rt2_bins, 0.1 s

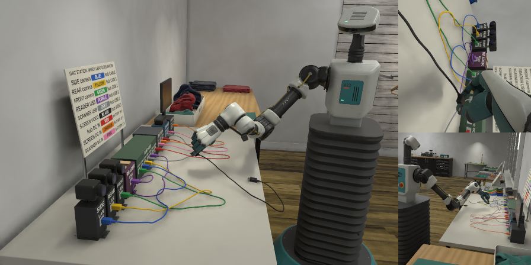R 516 -572 886, -14 -61 -78, 97 -22 0, 8, tips 15 31 124, 16 61 126, 6 45 63, -10 43 55, -22 42 50. Base. Camera 1624 -132 1325, -89 -35 -28, -37 93 2

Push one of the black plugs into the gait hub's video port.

0 123 114 126 127 131 136 255 128 128 128 128 128 128 128 128 128 128 128 128 128 128 128 128 128 128
